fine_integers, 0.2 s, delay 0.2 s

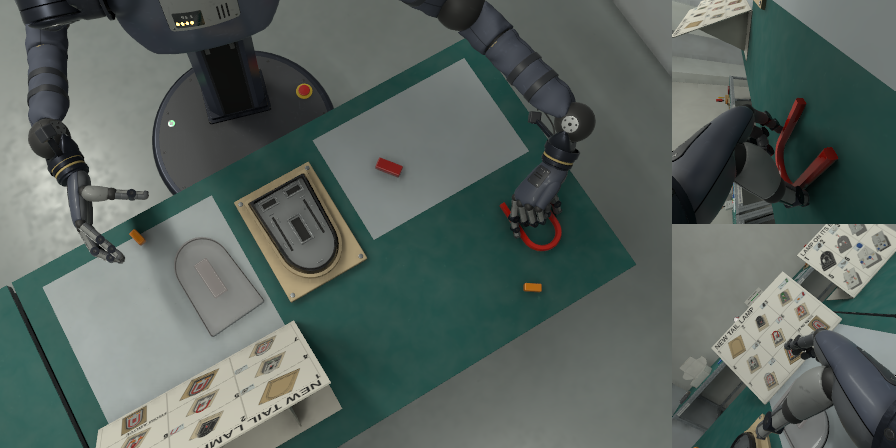R 410 -221 187, 54 83 -14, 84 -54 2, 96, tips 15 -12 123, 21 106 124, 4 106 125, -13 107 122, -28 104 102. L 556 537 17, 58 15 -80, -27 96 -1, 58, tips 15 4 124, 15 -95 125, 6 -44 74, -10 -40 66, -22 -39 60. Base. Camera 827 46 1426, -25 7 -97, 26 97 0
40986,-22076,18694,-17442,-9705,-15306,9600,1495,-1202,12307,2111,10564,12424,395,10633,12533,-1255,10668,12163,-2814,10436,10223,55583,53748,1675,-3438,24734,1010,5837,1518,412,12441,1516,-9495,12530,612,-4356,7411,-993,-4029,6586,-2151,-3862,5982,0,0,0

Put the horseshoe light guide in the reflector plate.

40969,-22084,18698,-17439,-9704,-15309,9600,1492,-1200,12307,2112,10562,12425,393,10631,12533,-1256,10666,12164,-2814,10434,10224,55611,53736,1347,-3433,24728,1025,4002,1580,-1177,12618,1588,-7787,12611,612,-4356,7111,-993,-4029,6286,-2051,-3862,5682,3,1,2
